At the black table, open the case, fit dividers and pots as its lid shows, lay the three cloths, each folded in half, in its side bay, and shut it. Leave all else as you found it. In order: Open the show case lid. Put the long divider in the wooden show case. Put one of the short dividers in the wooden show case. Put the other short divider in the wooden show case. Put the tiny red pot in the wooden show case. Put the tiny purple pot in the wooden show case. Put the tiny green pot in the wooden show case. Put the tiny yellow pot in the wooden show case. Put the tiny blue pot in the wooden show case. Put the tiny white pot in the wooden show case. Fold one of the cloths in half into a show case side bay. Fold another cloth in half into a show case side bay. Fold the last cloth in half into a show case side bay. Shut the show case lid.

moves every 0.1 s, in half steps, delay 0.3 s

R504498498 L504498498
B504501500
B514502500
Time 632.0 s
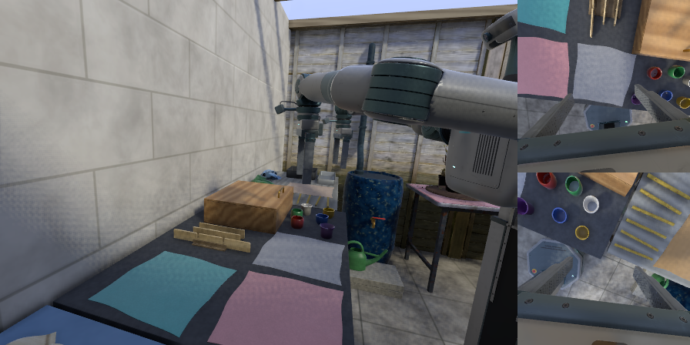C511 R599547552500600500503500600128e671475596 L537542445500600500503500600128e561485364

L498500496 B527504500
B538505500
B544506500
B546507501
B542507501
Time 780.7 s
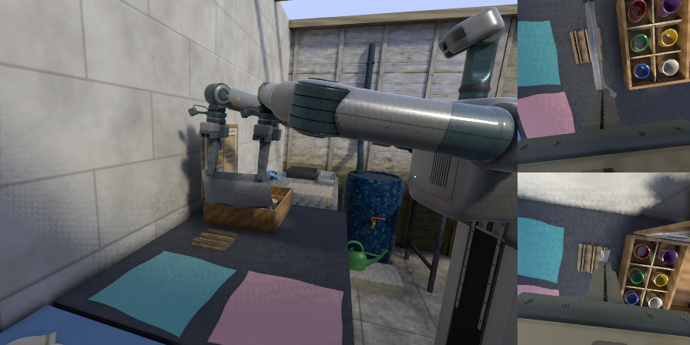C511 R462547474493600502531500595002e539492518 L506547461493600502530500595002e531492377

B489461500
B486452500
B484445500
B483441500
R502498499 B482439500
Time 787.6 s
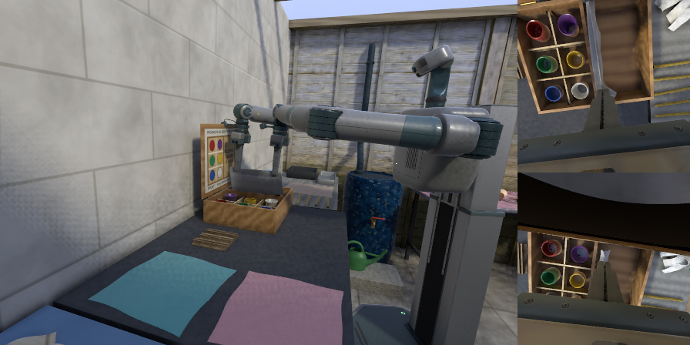C511 R479558549493600502530500595002e560497586 L522558536494600502530500595002e554499454

R505538504 L504538503
R505538509 L507536508
R508534514 L507536512
R510530518 L510532518
R510528522 L511528524
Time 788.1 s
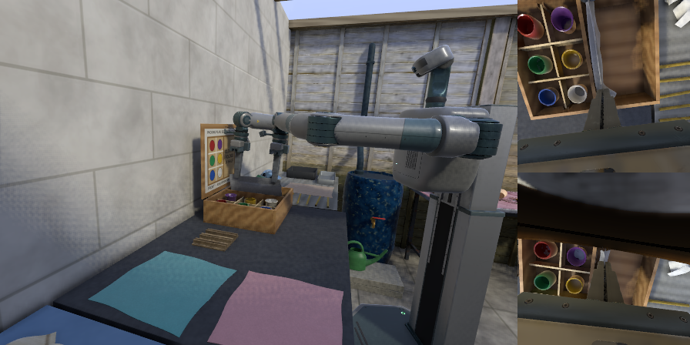C511 R479567549493600502530500595002e560502586 L522567536494600502530500595002e554503453

R512528526 L512526526
R513526527 L512526526
R513524527 L512526526
R511524528 L512526526
R510526527 L510524527
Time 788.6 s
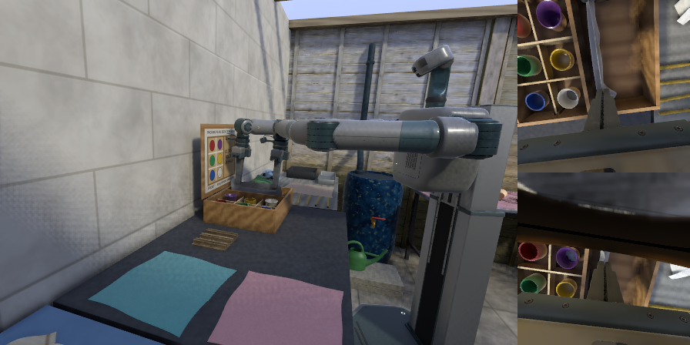C511 R481574553493600502530500595002e562506591 L524574540494600502530500595002e554507457

R512526526 L513526527
R512526526 L512526526
R512524526 L512526526
R511526524 L512526526
R510526527 L512526526
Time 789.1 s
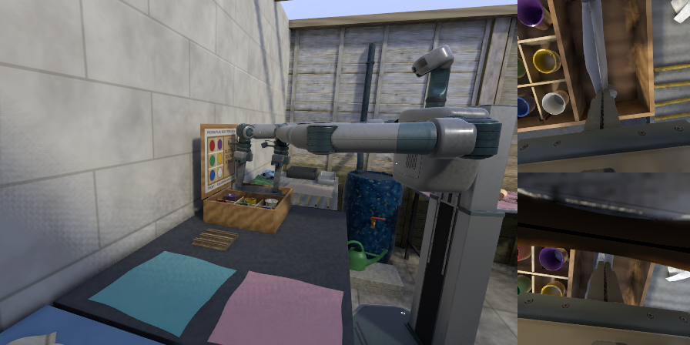C511 R482580559493600502530500595002e564509596 L525580546494600502530500595002e556511463

R512528526 L512526526
R512526526 L512528526
R512526526 L511528524
R510526527 L511528524
R509528525 L511526524
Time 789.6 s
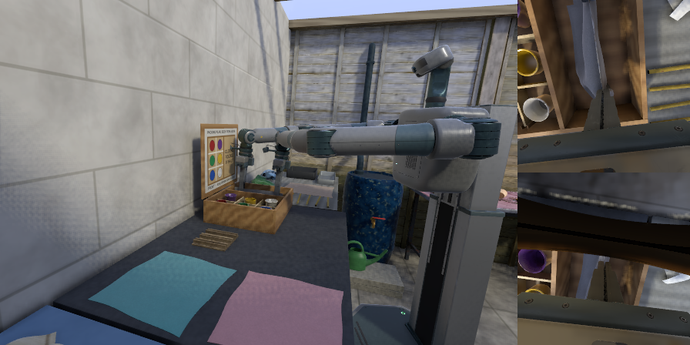C511 R484586565493600502530500595002e566512601 L527586552494600502530500595002e557514469

R511528524 L511528524
R510526522 L510526522
R509522520 L509524520
R506518515 L506516515
R506512511 L506512511
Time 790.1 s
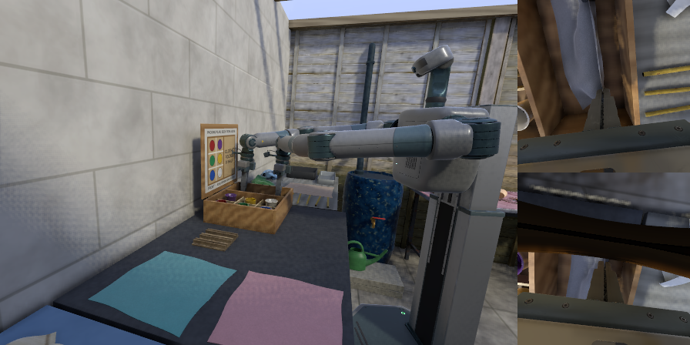C511 R486592571493600502530500595002e568516605 L529592557494600502530500595002e560518475

R506506506 L505506504
hold
hold
L504498498
hold
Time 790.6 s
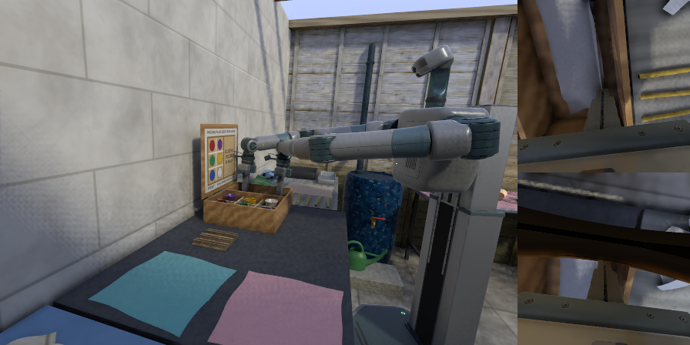C511 R487596574493600502530500595002e569518608 L530596561494600502530500595002e561520479

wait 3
L504496498
hold
hold
R501492493 L502492492
R498488488 L500488487
R496480480 L496480480
R496476475 L496476475
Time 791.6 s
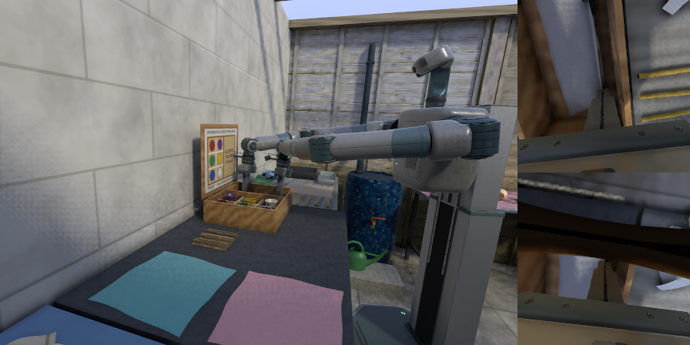C511 R487597575493600502530500595002e569518608 L530596561494600502530500595002e561520479

R494472472 L495472473
R494472472 L494472472
R494470472 L493470470
R494470472 L494470469
R493470470 L494470469
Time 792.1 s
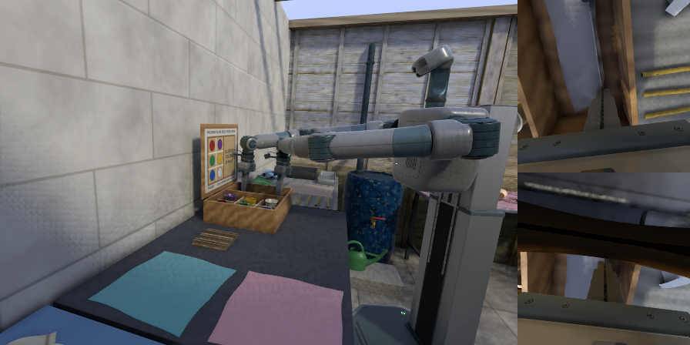C511 R486593571493600502530500595002e568516605 L529593558493600502530500595002e560518475

R493470470 L494470469
R493470470 L494470472
R493470470 L494470472
R493470470 L495470471
R493470470 L494470469
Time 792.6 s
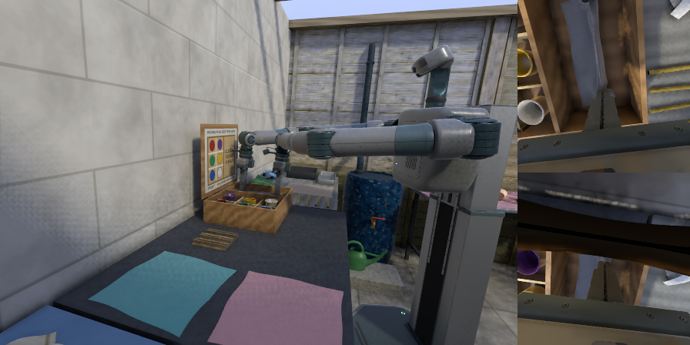C511 R484588565493600502530500595002e566513601 L527587552493600502530500595002e557515469

R493470470 L494470467
R494470469 L494470469
R494470469 L495470471
R494470472 L494470472
R493470470 L494470472
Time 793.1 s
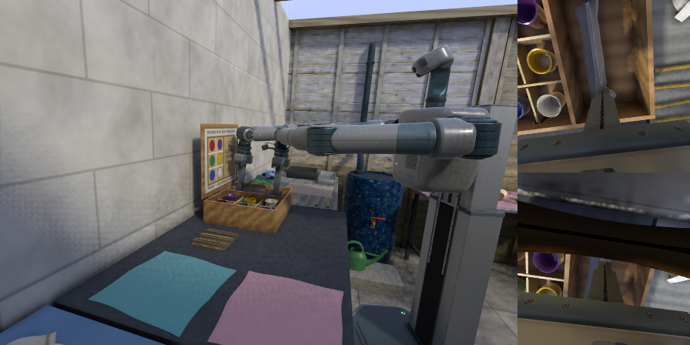C511 R482582559493600502530500595002e563510596 L526581546493600502530500595002e555511463

R493470470 L492472468
R492472468 L493474465
R493474465 L493476465
R493476465 L493476465
R493480465 L493478465
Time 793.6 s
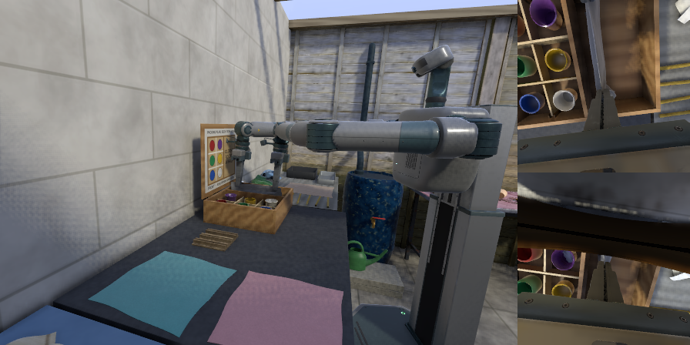C511 R480576553493600502530500595002e561507590 L524576540493600502530500595002e554508457

R494488469 L494486469
R496496475 L495496473
R498500483 L499500482
R500500491
L502500495
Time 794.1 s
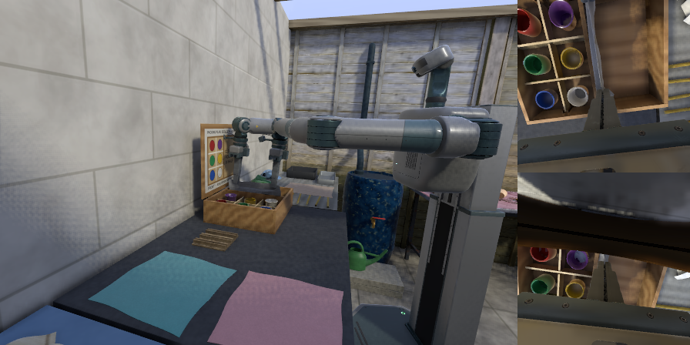C511 R478572547493600502530500595002e560505583 L522572534494600502530500595002e553506451

hold
hold
hold
hold
hold
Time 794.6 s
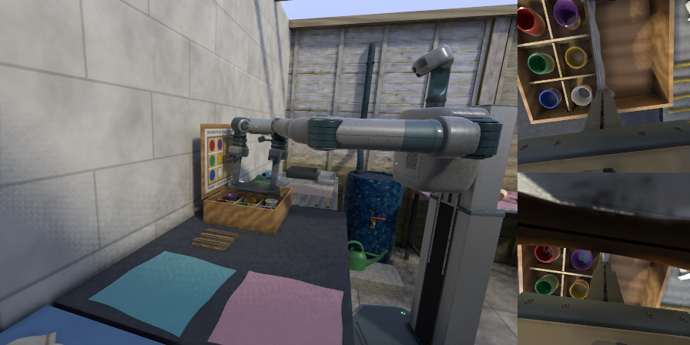C511 R478572544493600502530500595002e559505581 L521572531494600502530500595002e553506449

hold
R503500501 L503498501
R506506511 L505504509
R509512520 L509512520
R511516528 L513518527
R513518532 L514520531
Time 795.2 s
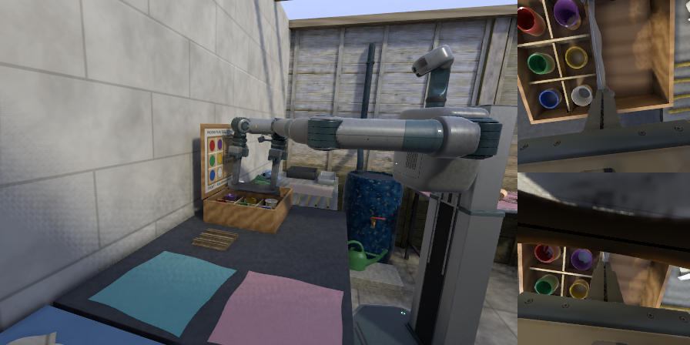C511 R478572544493600502530500595002e559505581 L521572531494600502530500595002e553506449

R513520532 L514520531
R512520530 L512520530
R512520530 L512520530
R512520530 L512520530
R512520530 L514520529
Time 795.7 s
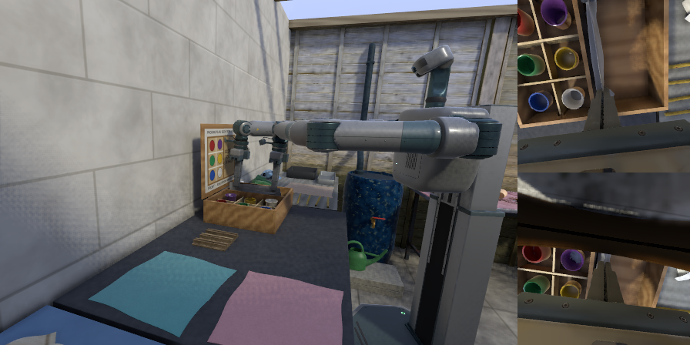C511 R479575549493600502530500595002e561507587 L522575536494600502530500595002e554508454

R513522527 L514522529
R513522527 L513524527
R513524527 L512524526
R512524526 L512524526
R511524528 L512524526
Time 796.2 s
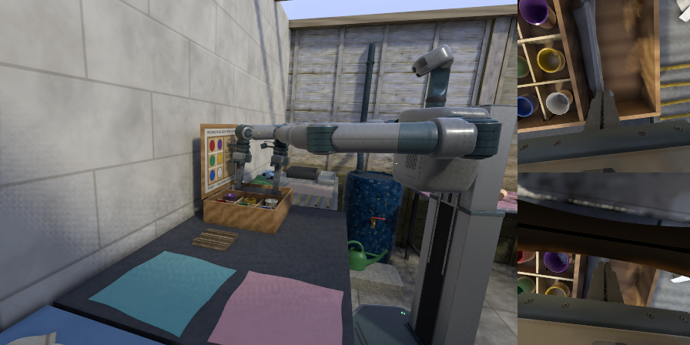C511 R481581557493600502530500595002e563510593 L525580543494600502530500596002e555511460

R510524527 L513524527
R510524527 L513524527
R511524528 L512524526
R511524528 L512524526
R511524528 L512524526
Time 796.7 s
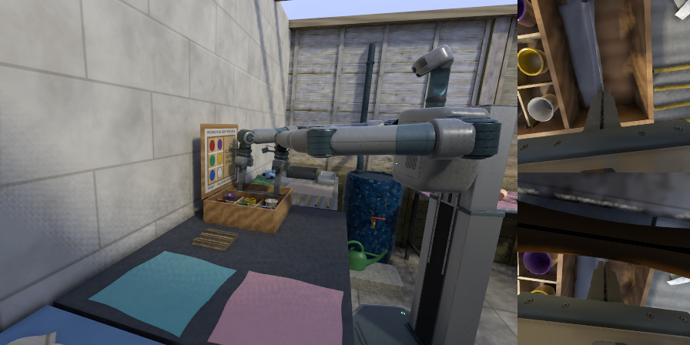C511 R483587563493600502530500595002e565513599 L527586549494600502530500595002e557514467

R510524527 L510524527
R510522527 L513524527
R512522526 L512524526
R511522524 L512522526
R510520522 L510520522
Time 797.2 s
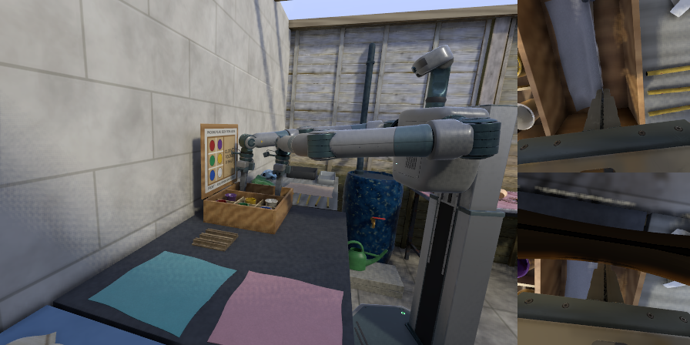C511 R485592568493600502530500595002e567516603 L528591555494600502530500595002e559517473

R508516519 L510516518
R507510512 L507512512
R504504507
R504500503
hold
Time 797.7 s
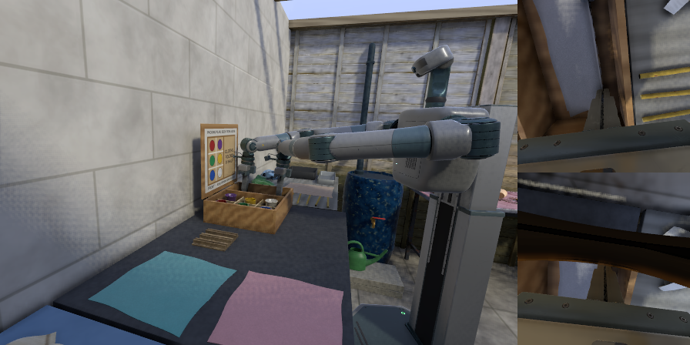C511 R487597574493600502530500595002e569518607 L530597561494600502530500595002e561520479

hold
hold
R502498499500500500516 L504498498500502500516
hold
hold
hold
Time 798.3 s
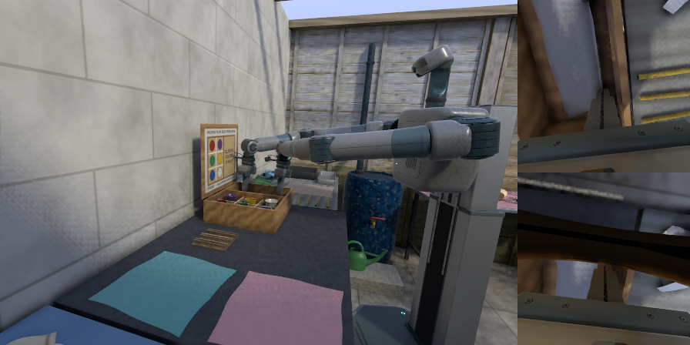C511 R487598575493600502530500595002e570519608 L530598562494600502530500595002e562521480

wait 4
R503492496 L501492497
R503486496 L501486497e502502504
R503480496 L503480496e501500502
R504474498 L503476496501498502500
R504472498 L504474498
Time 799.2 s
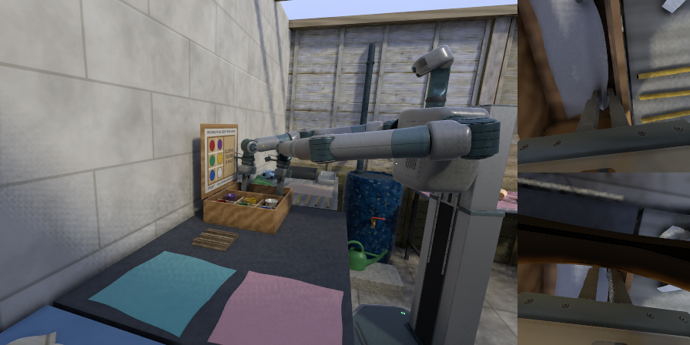C511 R487598575493600502530500595018e570519608 L530598562494600502531500595018e562521480

R504470498 L502472499
R504470498 L501472497
R502472499 L501472497
R502476499 L501476497
R501480497 L501482497
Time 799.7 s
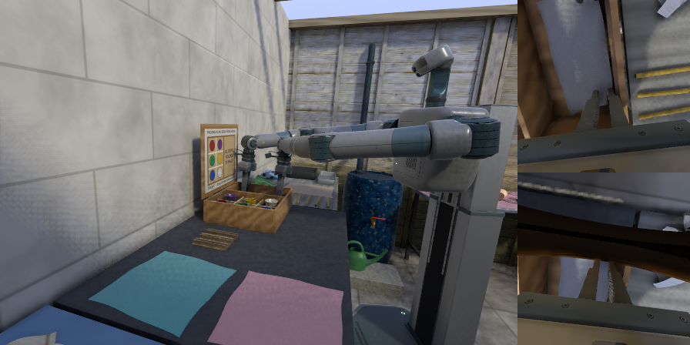C511 R487593575493600502530500595018e570516608 L531593562493600502530500595018e561519479

L503488496
hold
R504496498
hold
L502498499
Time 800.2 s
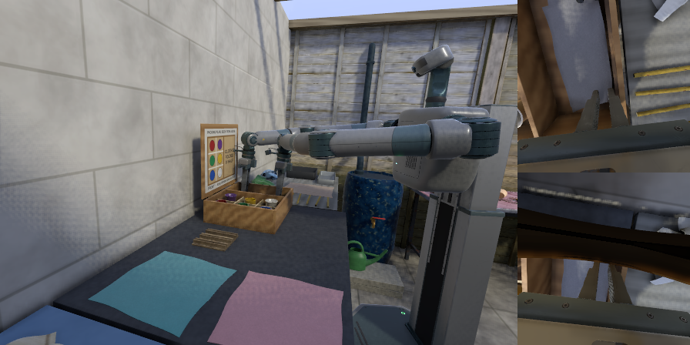C511 R487589575493600502530500595018e569514609 L530589562493600502530500595018e561516479

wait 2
R503478496501500502503 L503476496500500500503
R502454492501500502509 L502454492500500500509
R504426486 L504426486
R510412476500500500506 L508412477500500500506
R520414457 L520414457499500498500
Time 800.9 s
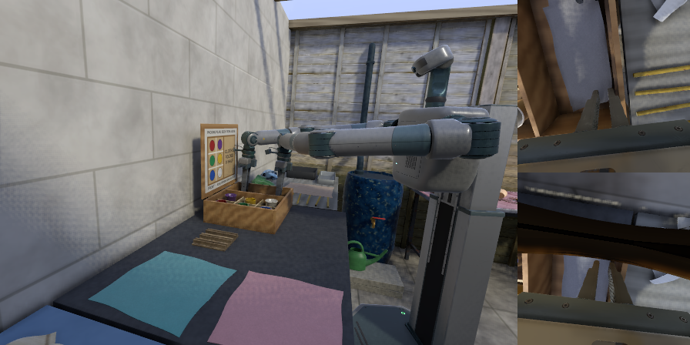C511 R487588575493600502530500595028e570514609 L530588562493600502530500595027e561516479

R533428434499500498504 L531428435499500498504
R544454413 L544454414
R551474402501500497504 L551476402498500496504
R556488397500500496500 L555490395
R557494396500500496504 L556494394498500496504
